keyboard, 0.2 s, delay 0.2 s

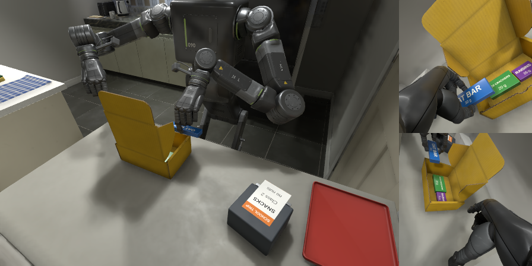R -360 357 685, 0 100 0, 40 0 -92, 71, tips 15 -12 123, 15 106 124, 7 44 74, -10 40 66, -22 39 60. L -62 405 552, -7 99 -14, 44 15 88, 19, tips 15 -23 124, 15 -69 125, 7 -45 62, -10 -43 56, -22 -42 51. Base. Camera 537, -2 62 79, 100 3 0

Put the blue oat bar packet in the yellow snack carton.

R> x1 L> a31 f8 s7 i1 l1 x15
